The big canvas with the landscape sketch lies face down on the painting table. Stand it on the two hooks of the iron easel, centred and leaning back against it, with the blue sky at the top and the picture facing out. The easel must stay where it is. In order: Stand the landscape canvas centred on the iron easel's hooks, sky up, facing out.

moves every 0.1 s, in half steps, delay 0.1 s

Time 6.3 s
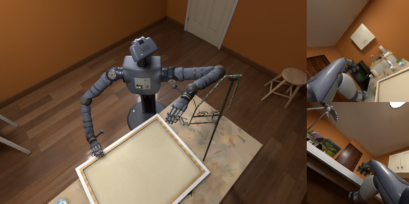C556 R394807338560529425518404478063t515508624i521587626m504585625r487585621l473579609e353767437 L519702358461568438542573554071t515496624i521411626m504410625r488409622l473408608e608705451

Rt500505500i500496500m500495500r500495500l500495500
Rt500505500i500495500m500495500r500495500l500495500
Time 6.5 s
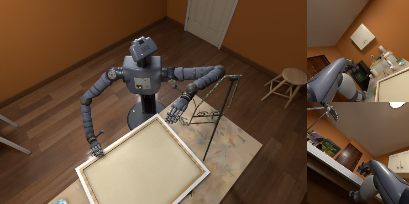C556 R394807338560529425518404478057t515511624i521584626m504582625r487582621l472577609e353767437 L519702358461568438542573554071t515496624i521411626m504410625r488409622l473408608e608705451

Rt500504500i500495500m500495500r500495500l500495500
Rt500504500i500495500m500495500r500495500l500495500
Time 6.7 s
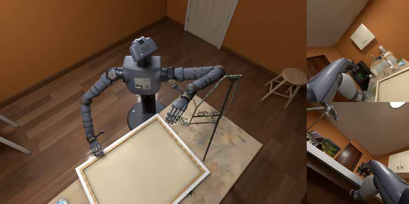C556 R394807338560529425518404478051t515514624i521581626m504579625r487579621l472573609e353767437 L519702358461568438542573554071t515496624i521411626m504410625r488409622l473408608e608705451

Rt500504500i500495500m500495500r500495500l500495500
Rt500504500i500495500m500495500r500495500l500495500
